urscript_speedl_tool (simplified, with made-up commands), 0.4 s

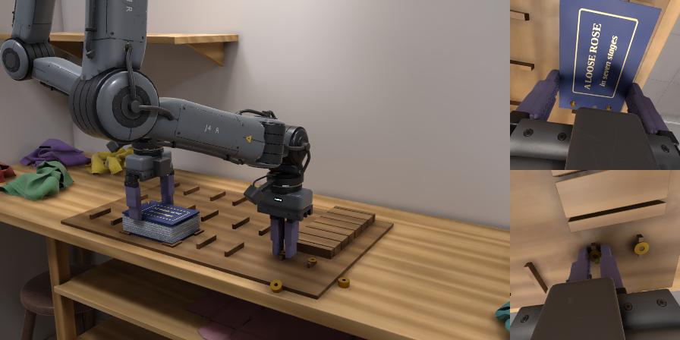R 57 423 957, 0 100 0, 84 0 -54, 17. L -226 390 1103, 0 100 0, -54 0 -84, 91. Base. Camera 452, 0 27 96, 100 0 0

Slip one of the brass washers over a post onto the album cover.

right: speedl(in_tool([-0.001, -0.002, -0.047, 0.00, 0.00, 0.00]), a=5)
right: rq_move(227)
left: speedl(in_tool([0.000, 0.001, 0.004, 0.01, 0.02, 0.00]), a=5)
left: rq_move(0)
set_base([0.000, 0.000, 0.000])
